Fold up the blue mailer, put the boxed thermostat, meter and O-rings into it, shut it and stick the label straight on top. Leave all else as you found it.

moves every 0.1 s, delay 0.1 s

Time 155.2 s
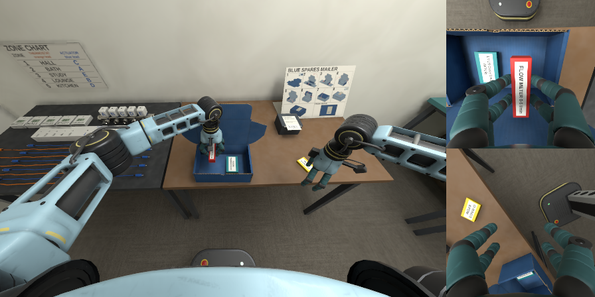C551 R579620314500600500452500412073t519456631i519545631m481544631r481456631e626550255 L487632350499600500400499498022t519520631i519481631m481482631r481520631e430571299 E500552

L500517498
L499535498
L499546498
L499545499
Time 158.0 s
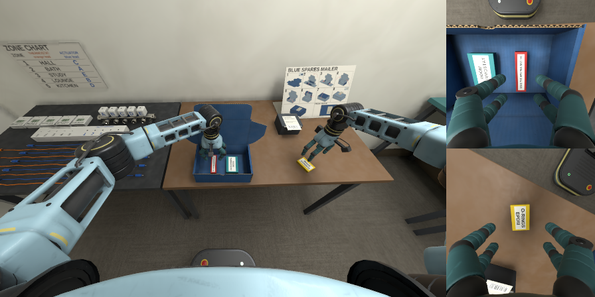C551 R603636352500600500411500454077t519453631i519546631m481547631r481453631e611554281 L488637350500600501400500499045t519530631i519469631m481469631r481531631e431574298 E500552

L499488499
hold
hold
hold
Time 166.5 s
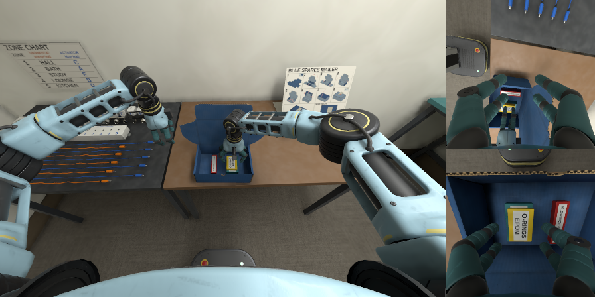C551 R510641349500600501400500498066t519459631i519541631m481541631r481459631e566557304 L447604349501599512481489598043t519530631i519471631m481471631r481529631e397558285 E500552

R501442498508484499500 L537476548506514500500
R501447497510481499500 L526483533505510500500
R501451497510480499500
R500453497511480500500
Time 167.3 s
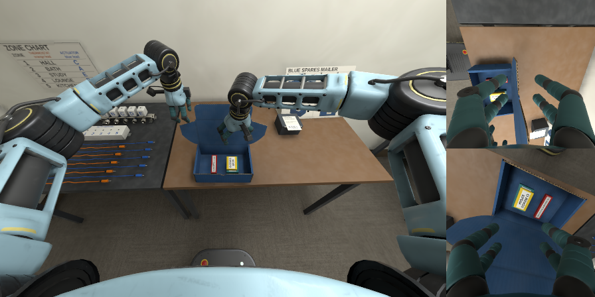C551 R510604349495597523409505459066t519459631i519541631m481541631r481459631e579537300 L460595367503598519498481598043t519530631i519471631m481471631r481529631e413553296 E500552

R504458500510480499500
R507461503510479498500e515485489
R512466506509479496500
R518472510508479494500
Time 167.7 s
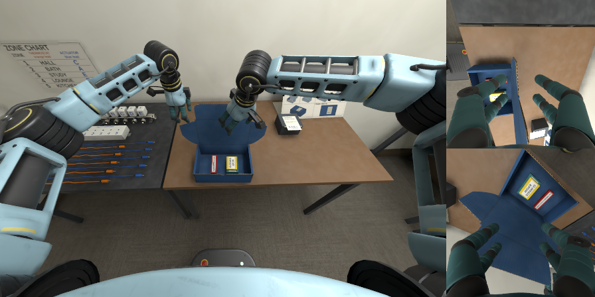C551 R511589350489594533422513438066t519459631i519541631m481541631r481459631e585531296 L460595367503598519498481598043t519530631i519471631m481471631r481529631e413553296 E500552

R523479514507480493500
R529485518506480491500
R533491521505480489500
R536497523503481488500
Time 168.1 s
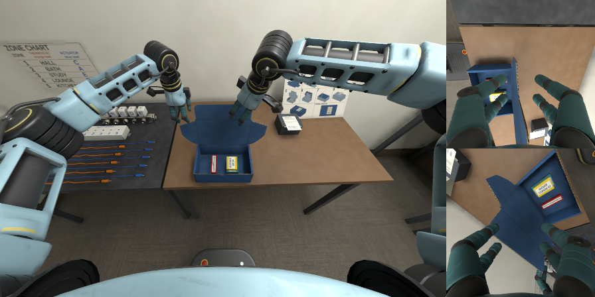C551 R517582354487591538439523424066t519459631i519541631m481541631r481459631e590529293 L460595367503598519498481598043t519530631i519471631m481471631r481529631e413553296 E500552

R536501524502481488500
R533506522500481488500
R529511519498481488500
R522518514495481489500
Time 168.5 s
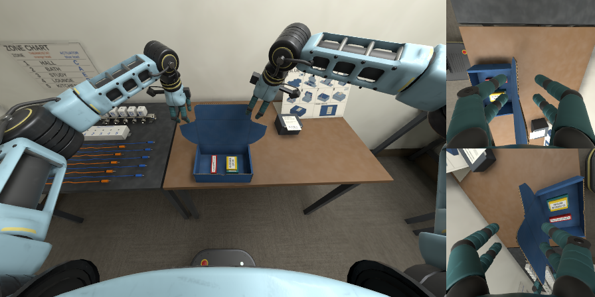C551 R529581363490592539463533413066t519459631i519541631m481541631r481459631e593531292 L460595367503598519498481598043t519530631i519471631m481471631r481529631e412553296 E500552

R515524510492482490500
R508529506489483491500
R502530502487485492500
R500522500490490495500
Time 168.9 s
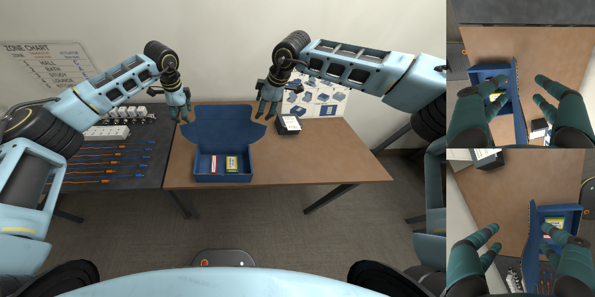C551 R537589368495596528491527404066t519459631i519541631m481541631r481459631e590535295 L460595367503598519498481598043t519530631i519471631m481471631r481529631e412553296 E500552

hold
hold
hold
hold
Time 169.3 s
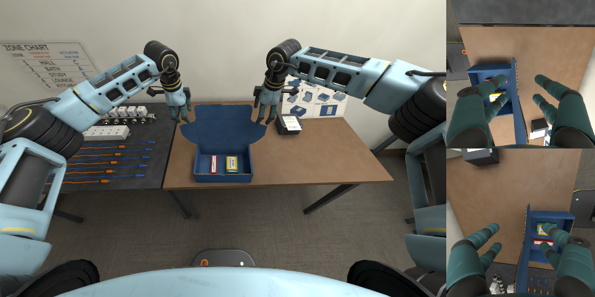C551 R537595368497598519501519402066t519459631i519541631m481541631r481459631e586538297 L460595367503598519498481598043t519530631i519471631m481471631r481529631e413553296 E500552

hold
hold
R500500499
R501500499
R501500499
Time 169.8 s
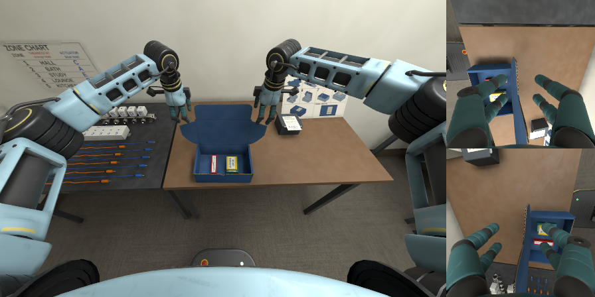C551 R537595368497598519500519402066t519459631i519541631m481541631r481459631e586538297 L460595367503598519498481598043t519530631i519471631m481471631r481529631e413553296 E500552

hold
hold
hold
Re499507502
Re500519504
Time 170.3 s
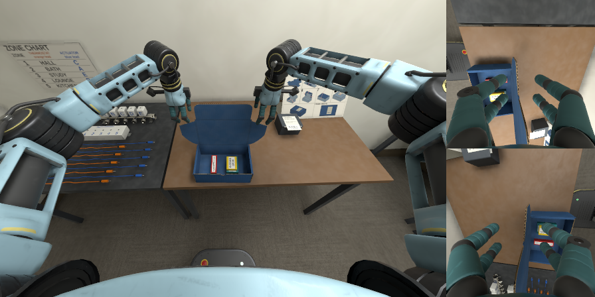C551 R537595368497598519500519402066t519459631i519541631m481541631r481459631e586538297 L460595367503598519498481598043t519530631i519471631m481471631r481529631e413553296 E500552

Re501530504
R500500499e499538505
Re497540505
hold
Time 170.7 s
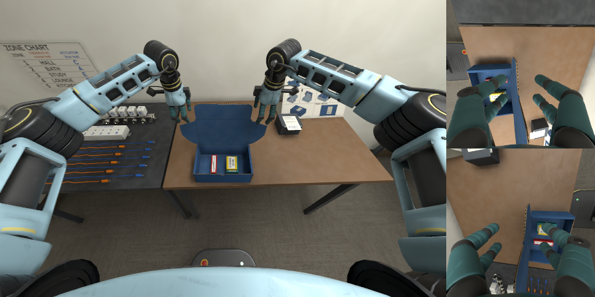C551 R537595368497598519501519402066t519459631i519541631m481541631r481459631e587546298 L460595367503598519498481598043t519530631i519471631m481471631r481529631e412554296 E500552

Re489541503 Le503503501
Re484545502
R501500498e479546502
Re477539500
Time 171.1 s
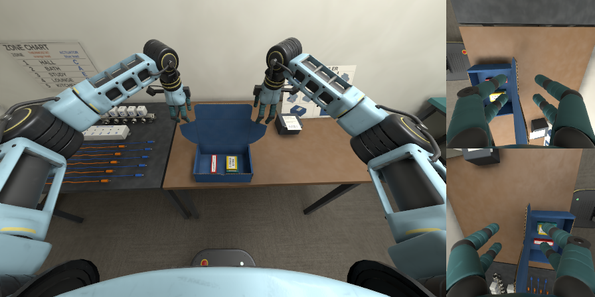C551 R537594368496598519501519402066t519459631i519541631m481541631r481459631e584559299 L460595367503598519498481598043t519530631i519471631m481471631r481529631e413553296 E500552

Re473535500
R501501498e473530499
Re481519499
hold
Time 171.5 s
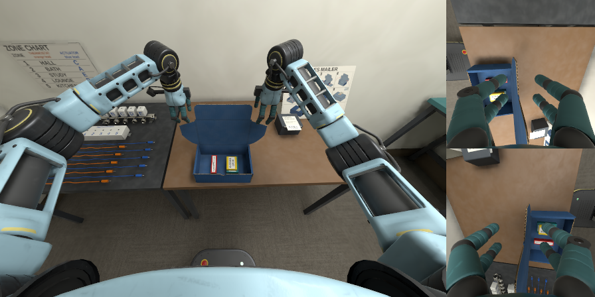C551 R537595368496598519500519402066t519459631i519541631m481541631r481459631e577572299 L460595367503598519498481598043t519530631i519471631m481471631r481529631e413554296 E500552

hold
hold
R500501499499500500500t500502500i500499500m500499500r500501500 L501500499499500500500t500499500i500501500m500501500r500499500
R500507499493500502500t500506500i500495500m500495500r500505500 L500507499493500498500t500495500i500505500m500505500r500495500
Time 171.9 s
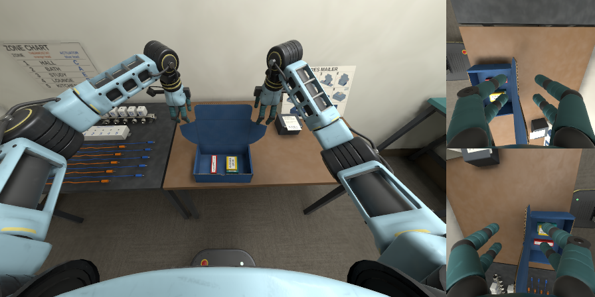C551 R537595368497598519501519402066t519459631i519541631m481541631r481459631e574575299 L460595367503598519498481598043t519530631i519471631m481471631r481529631e413554296 E500552

R500516499487501504500e493488505 L500516499487500496500
R500529499486502505500t500505500i500495500m500495500r500505500e496490504 L499530499486500495500t500495500i500505500m500505500r500495500
R501538499489502504500t500505500i500495500m500495500r500505500e499497501 L500539499488500496500t500495500i500505500m500505500r500495500
R501536498494501503500t500505500i500495500m500495500r500505500 L500536499t500495500i500505500m500505500r500495500
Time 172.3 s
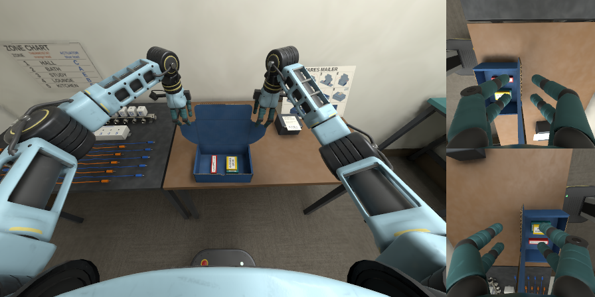C551 R537602368493600505499505400055t519465631i519536631m481536631r481464631e573572300 L460602367508600505498495600032t519524631i519476631m481476631r481524631e417555298 E500552

R501527497t500505500i500495500m500495500r500505500 L501527498t500495500i500505500m500505500r500495500
R500515497t500505500i500495500m500495500r500505500 L500515497t500495500i500505500m500505500r500495500
R500506498500500500500t500504500i500495500m500495500r500505500 Lt500495500i500504500m500505500r500495500
Rt500504500i500495500m500495500r500505500 Lt500495500i500504500m500505500r500495500
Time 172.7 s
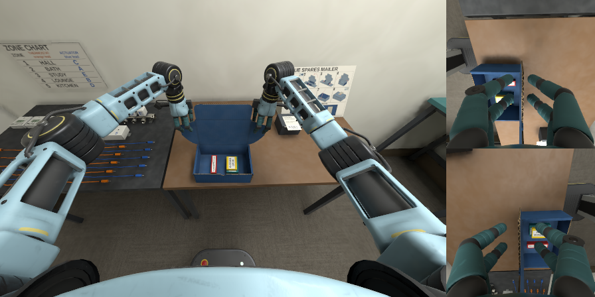C551 R537611368491600501498501400043t519471631i519530631m481531631r481469631e573574299 L460611367509600501498499600020t519518631i519481631m481482631r481518631e419560298 E500552

R500500499t500504500i500495500m500495500r500505500 Lt500495500i500504500m500505500r500495500
Rt500504500i500495500m500494500r500505500 Lt500495500i500504500m500505500r500495500
Rt500504500i500495500m500494500r500505500 L500499499t500495500i500504500m500505500r500495500
Rt500504501i500495500m500494500r500505500 Lt500495500i500504500m500505500r500495500
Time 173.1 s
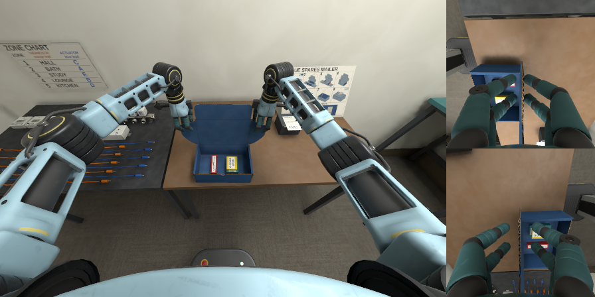C551 R537611368491600501498501400032t519476631i519525631m481524631r481475631e573574299 L460612367509600501498499600010t519512631i519486631m481488631r481512631e419560298 E500552

Rt500504500i500495500m500494500r500505500 Lt500495500i500504500m500505500r500495500
Rt500505500i500495500m500494500r500505500 Lt500495500i500504500m500505500r500495500
Rt500505500i500495500m500494500r500505500 Lt500500499i500504500m500501500r500495500
Rt500505500i500495500m500494500r500505500 Lt500501499i500502500r500499499
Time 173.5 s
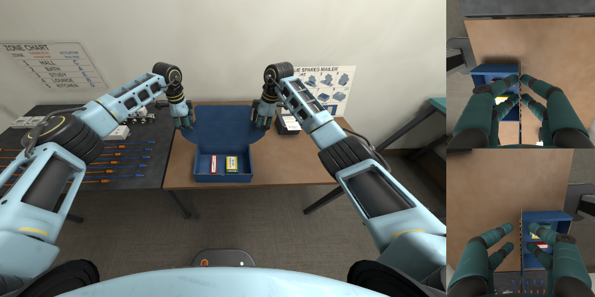C551 R537611368491600501498501400021t519482631i519519631m481517631r481481631e573574299 L460612367509600501498499600001t519507632i519490631m481491632r481508632e419560298 E500552

R500499498500502500500t500505500i500495500m500494500r500505500 L500500498500499500500t500496498i500504498m500507497r500494497
R499499496500508500500t500505500i500495500m500494500r500505500 L501500496500492500500t500492497i500508496m500512495r500490495
R499499493500516500500t500505500i500495500m500494500r500505500 L501500493500484500500t500490496i500512494m500515493r500486493
R498499492500521500500t500505500i500495500m500494500r500505500 L502499492500479500500r500487494
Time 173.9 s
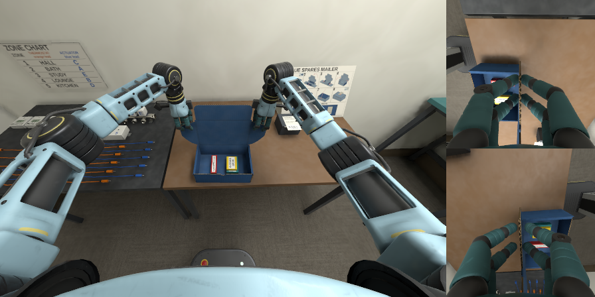C551 R537611367492600502493501400009t519488631i519513631m481511631r481487631e573574299 L460612366509600502493499600000t519506630i519491631m481492631r481507631e419560298 E500552

R498499491500523500500t500501500i500495500m500494500r500505500 L502499491500477500500
R498500491500523501500i500495500m500499499r500505500 L503499491500476500500t500492497
R498500492500524501500t500500499i500495500r500505500e505503497 L503499491500476499500
R497500492499523501500t500506498i500497498m500494497r500503498e504501498 L503499492499476499500
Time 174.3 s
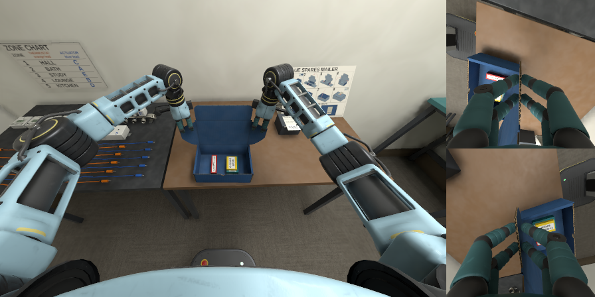C551 R536611365492600504469501405004t519488632i519508631m481508632r481491631e575577297 L461612364508600504469499595000t519506631i519492630m481492631r481506631e416561297 E500552

R496500492498523502500t500509496i500494496m500487495r500506496 L503499492498476498500
R496500493496523503500t500512495i500490494m500482492r500509494 L504499493497477497500
R496499494496523504500r500510495 L505499493496477496500
R496499494495523505500m500484493e500499500 L505499494495477496500
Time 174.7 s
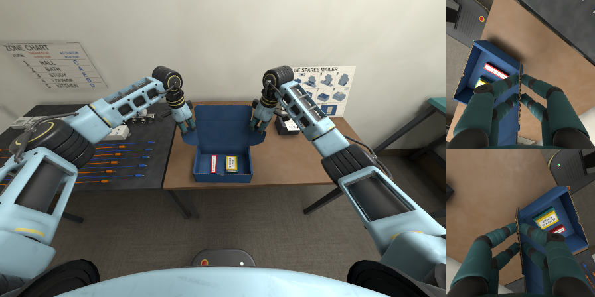C551 R535612363491600504444499417000t519489631i519504629m481508631r481493630e576579297 L462612362509600505443501582000t519506631i519492630m481492631r481506631e414561296 E500552

R495499494495523505500m500485493e502499499 L505499494495477495500
R495499494495523505500r500511495 L506499494495477495500
R495499494496523505500 L505499494496477495500
R495499494496522506500 L505499494496477494500
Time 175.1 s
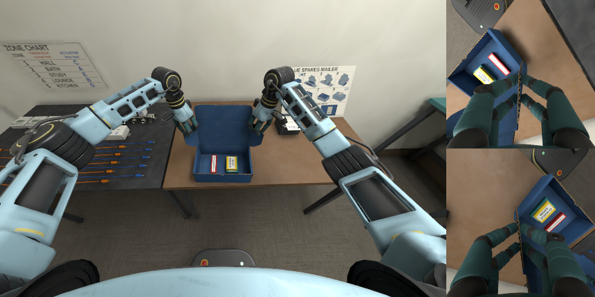C551 R533612361486599501421490439000t519490631i519504629m481507631r481493630e577579296 L464612360514599502421510560000t519506631i519492630m481492631r481506631e413562295 E500552

R494499495497522507500 L505499495497477494500
R494499496498522508500 L506499496497478493500
R494500496498522508500 L506500497498478492500
R494500497498522508500 L506500497498478492500
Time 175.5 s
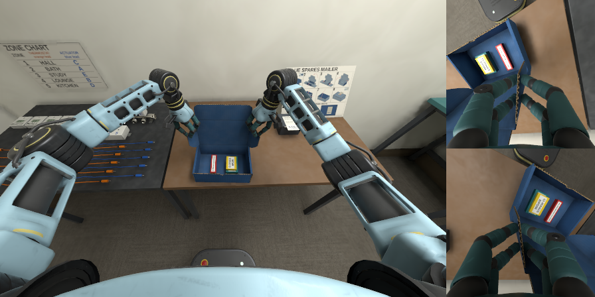C551 R531611360479598502409481463000t519490630i519505629m481507631r481493630e578582295 L466612359521598502408518536000t519506631i519492630m481492631r481506631e412564294 E500552

R494500497498522508500 L506500497498478491500
R494499497498522508500 L507499496498478491500
R494500496499522508500 L506499496499478491500
R495502493502518509500 L505501493502481492500
